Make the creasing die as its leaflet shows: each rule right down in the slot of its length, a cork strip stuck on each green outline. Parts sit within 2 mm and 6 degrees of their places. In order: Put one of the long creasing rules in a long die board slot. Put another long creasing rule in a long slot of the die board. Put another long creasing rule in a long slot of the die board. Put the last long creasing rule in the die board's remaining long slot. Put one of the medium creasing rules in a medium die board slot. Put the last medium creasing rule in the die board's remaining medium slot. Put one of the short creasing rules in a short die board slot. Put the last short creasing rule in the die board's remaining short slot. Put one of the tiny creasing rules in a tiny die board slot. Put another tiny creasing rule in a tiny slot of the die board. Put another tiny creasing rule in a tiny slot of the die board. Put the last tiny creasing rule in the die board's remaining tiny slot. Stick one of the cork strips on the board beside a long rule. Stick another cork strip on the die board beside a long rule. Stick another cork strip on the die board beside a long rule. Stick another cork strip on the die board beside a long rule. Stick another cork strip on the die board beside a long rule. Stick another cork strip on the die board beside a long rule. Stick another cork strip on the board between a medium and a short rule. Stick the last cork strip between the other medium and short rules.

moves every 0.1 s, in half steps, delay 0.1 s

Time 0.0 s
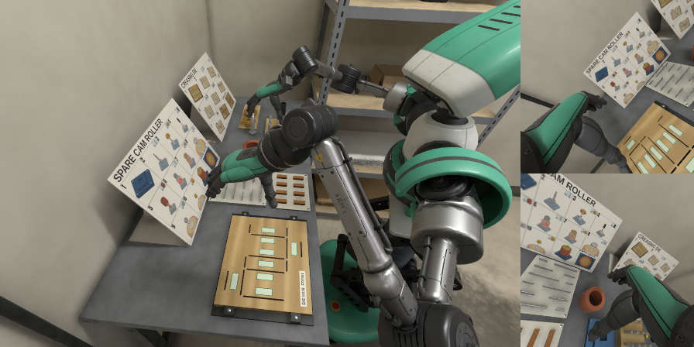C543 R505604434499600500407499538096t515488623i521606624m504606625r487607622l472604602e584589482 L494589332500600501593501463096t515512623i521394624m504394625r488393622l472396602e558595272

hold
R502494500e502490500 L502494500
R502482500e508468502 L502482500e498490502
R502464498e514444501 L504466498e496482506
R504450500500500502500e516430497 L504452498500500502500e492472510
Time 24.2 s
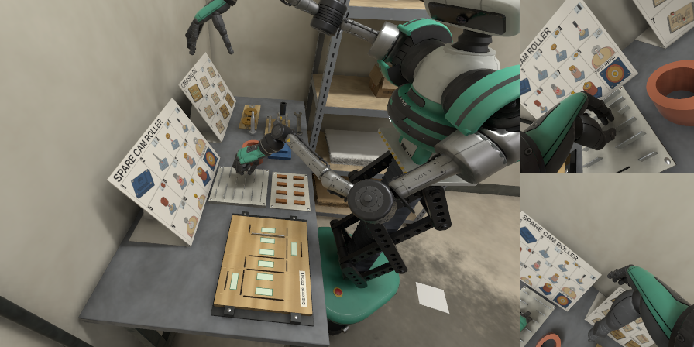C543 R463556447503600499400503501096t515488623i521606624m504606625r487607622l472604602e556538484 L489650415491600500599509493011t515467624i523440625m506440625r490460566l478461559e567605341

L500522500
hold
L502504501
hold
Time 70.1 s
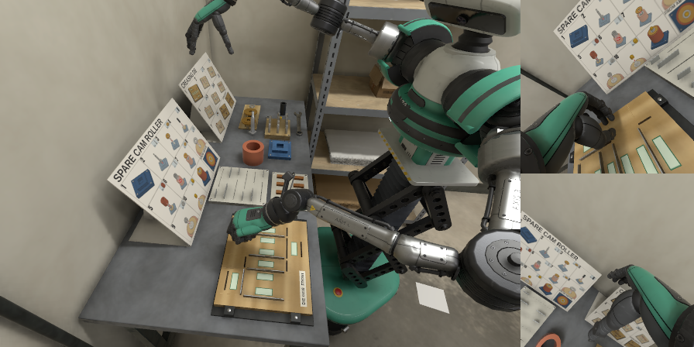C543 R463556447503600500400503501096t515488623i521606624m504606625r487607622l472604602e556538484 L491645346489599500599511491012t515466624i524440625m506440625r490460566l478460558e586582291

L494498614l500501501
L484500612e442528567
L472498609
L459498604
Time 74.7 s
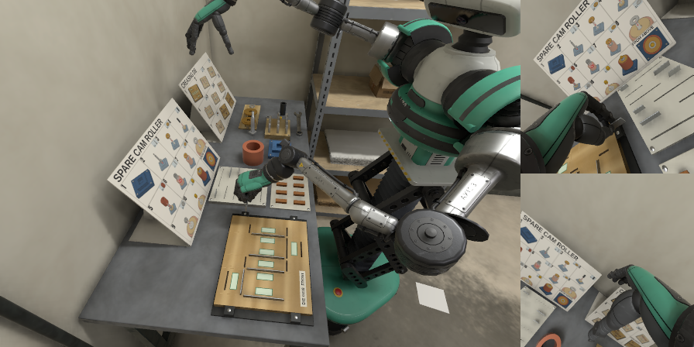C543 R463556447503600499400503501096t515488623i521606624m504606625r487607622l472604602e556539484 L492643376489599497599510491000t515460624i523448625m507447625r490457556l478458550e573590306

L579502417
L578502416499500497500
L575502418
L574502421496500499500
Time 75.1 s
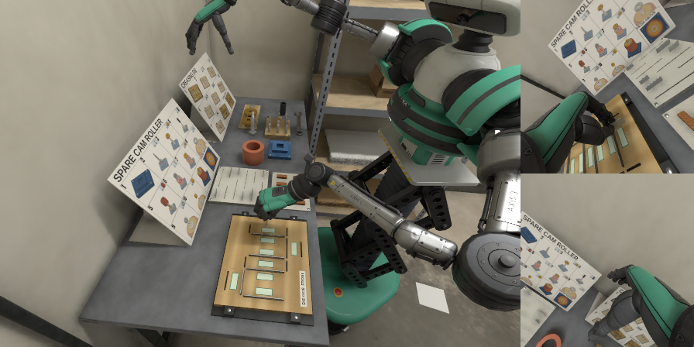C543 R463556447503600499400503501096t515488623i521606624m504606625r487607622l472604602e556538484 L509643357489599495599510491000t515460624i523448625m507447625r490457556l478458550e588584291

L565506431
L553516446
L536524463
L518528481
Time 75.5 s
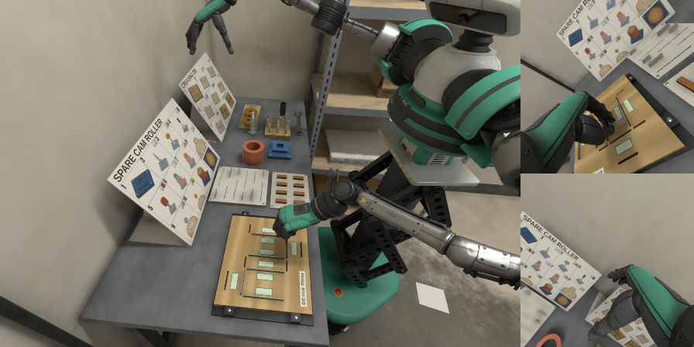C543 R463556447503600499400503501096t515488623i521606624m504606625r487607622l472604602e556538484 L520644345489599494599510491000t515460624i523448625m507447625r490457556l478458550e602575282

L507526494
L501522498
L500514500
L500506500
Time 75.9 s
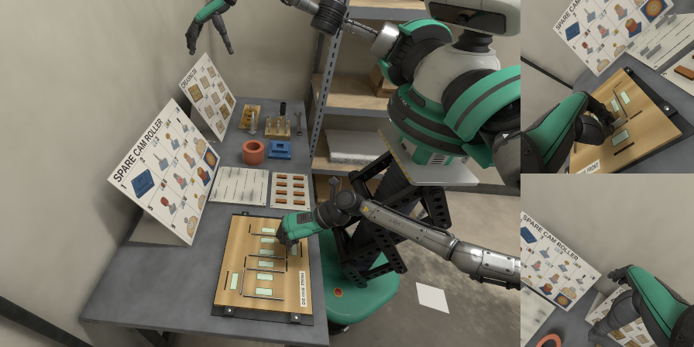C543 R463556447503600499400503501096t515488623i521606624m504606625r487607622l472604602e556538484 L523650342490599494599510491000t515460624i523448625m507447625r490457556l478458550e604575281

hold
hold
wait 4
L499500502497498501500
L497502501497496503500
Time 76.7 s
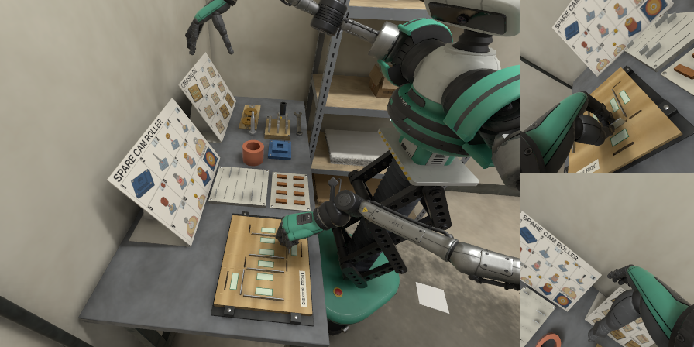C543 R463556447503600499400503501096t515488623i521606624m504606625r487607622l472604602e556538484 L523650342489599494599510491000t515460624i523448625m507447625r490457556l478458550e604575281

L497504503
L498506499
L500506500
L500506500
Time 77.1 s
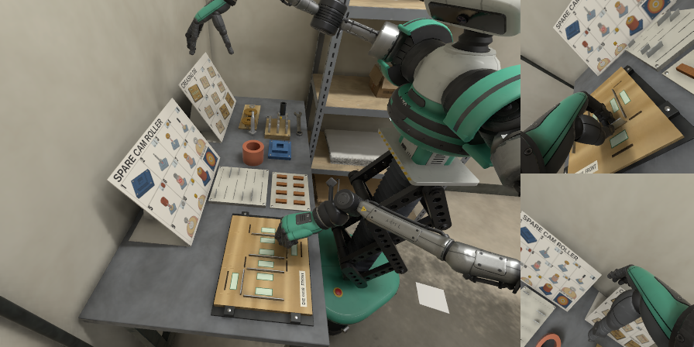C543 R463556447503600499400503501096t515488623i521606624m504606625r487607622l472604602e556538484 L522651343488599492599511493000t515460624i523448625m507447625r490457556l478458550e603576282

L500506500
L500506500
L500504500504500501500
L500504500504500500500
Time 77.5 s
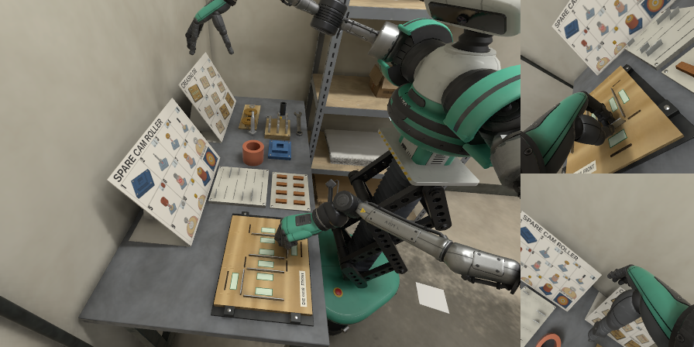C543 R463556447503600499400503501096t515488623i521606624m504606625r487607622l472604602e556538484 L522652343488599492599511493000t515460624i523448625m507447625r490457556l478458550e603577282

L501502498504500500500
hold
hold
hold
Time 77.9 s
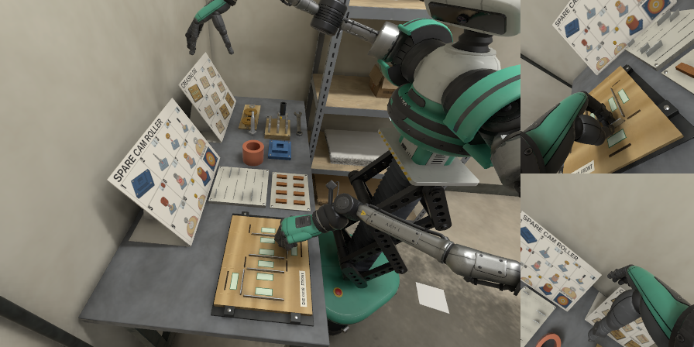C543 R463556447503600499400503501096t515488623i521606624m504606625r487607622l472604602e556538484 L522653343488599495599511493000t515460624i523448625m507447625r490457556l478458550e603577282

L500500500503500499500
L501504498504500500500
L501504498504500500500
hold
L500500500
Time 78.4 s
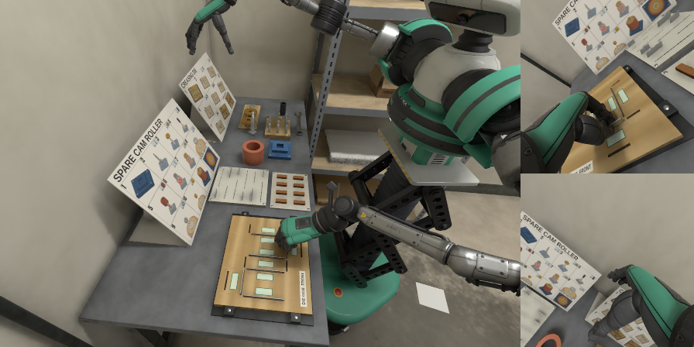C543 R463556447503600499400503501096t515488623i521606624m504606625r487607622l472604602e556538484 L522654343489599497599511493000t515460624i523448625m507447625r490457556l478458550e604576282

Lt501485494i499507497
hold
hold
Lt501492497i499504498m499504498
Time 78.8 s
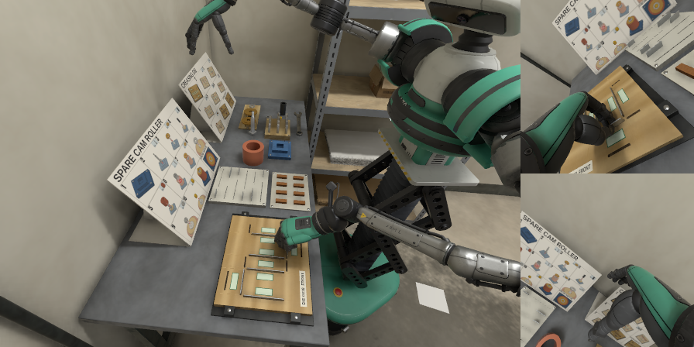C543 R463556447503600499400503501096t515488623i521606624m504606625r487607622l472604602e556538484 L522654343489599497599511493000t515460624i524448625m507447625r490457556l478458550e604576282

Lt499500500i499500500m500501500
Lt500501500i499499500m500499500
Lt500501500i500498500m500498500
Lt500501500i500498500m500498500
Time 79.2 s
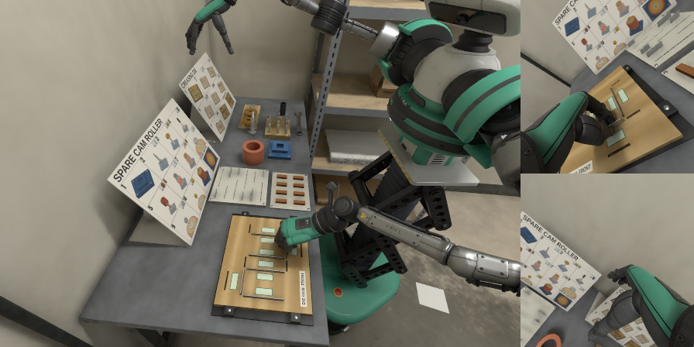C543 R463556447503600499400503501096t515488623i521606624m504606625r487607622l472604602e556538484 L522654343489599497599511493000t515462624i524447626m507447625r490457556l478458550e604576282

L500496500t500502500i500497500m500497500
L500488500t500505500i500494500m500495500r500502504l500502503
L499476504t500504500i500495500l500501503
L491462518r500502507l501502505
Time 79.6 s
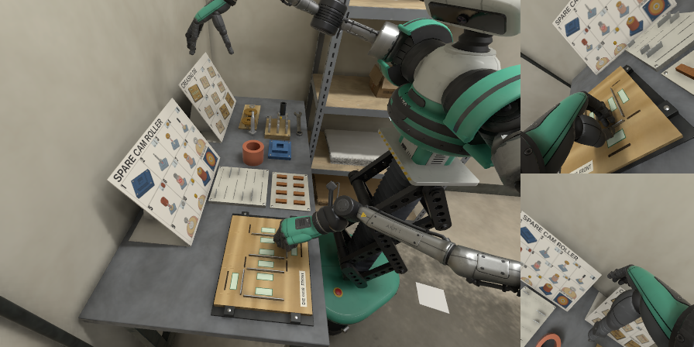C543 R463556447503600499400503501096t515488623i521606624m504606625r487607622l472604602e556538484 L522653343489599497599511493006t515464624i524443625m507443625r490457557l478458551e604576281

L480456535l500501503
L467466562501500498500r500500503e448524523
L456482586r500500502l500500502
L446494601r500500502
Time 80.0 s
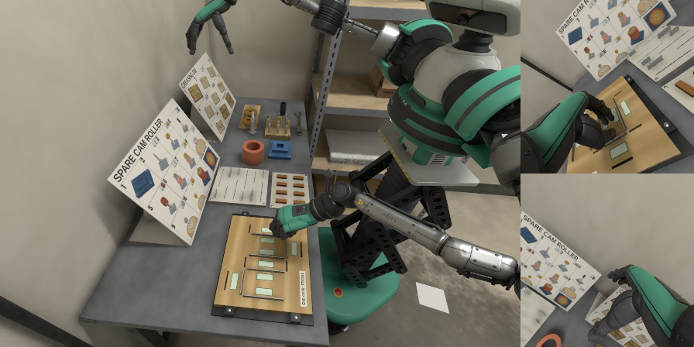C543 R463556447503600500400503501096t515488623i521606624m504606625r487607622l472604602e556538484 L519646347489599498599511493011t515466624i524440625m507440625r490459563l478460556e600578283

L443498607500502500500
L443500607r500500501l500500502
L446500606
L448498602l501500501e430532586
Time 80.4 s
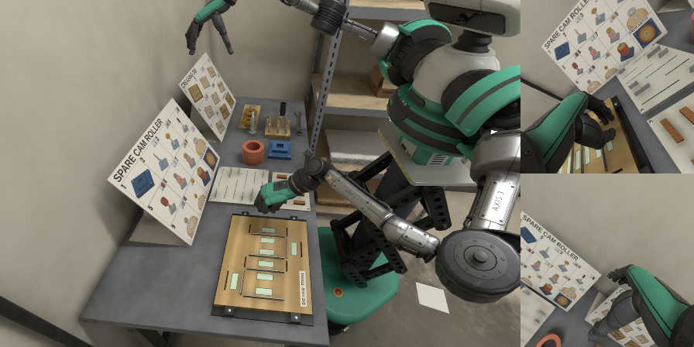C543 R463556447503600500400503501096t515488623i521606624m504606625r487607622l472604602e556538484 L507645370490599498599510493012t515466624i524440625m507440625r490459565l478460558e583589297

L452500597502502501500l501500501e438522583
L458514580l501501501e452518574
L470528561
L483534534
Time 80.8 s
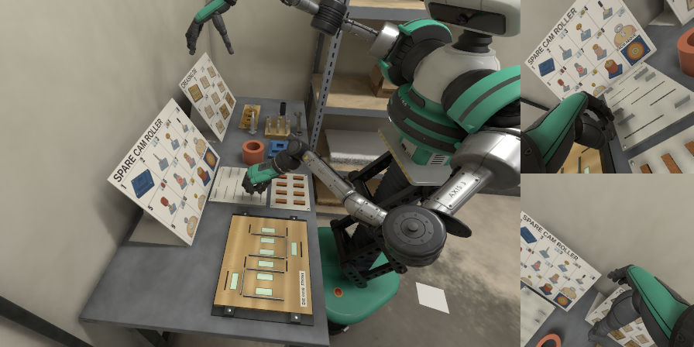C543 R463556447503600499400503501096t515488623i521606624m504606625r487607622l472604602e556539484 L499645387491600499599509492012t515466624i524440625m507440625r490459566l479460559e570594313

L494536515
L499530502
L501520498
L501512498
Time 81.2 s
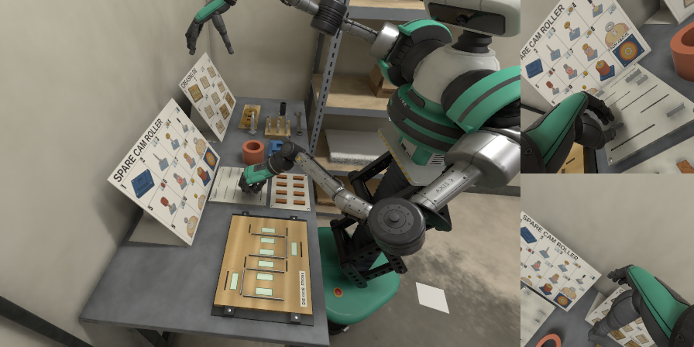C543 R463556447503600499400503501096t515488623i521606624m504606625r487607622l472604602e556539484 L495653394490600499599509492012t515466624i524440625m507440625r490459566l479461560e569598319

hold
hold
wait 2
L500502500t500496500i500505500m499505500
L499504502
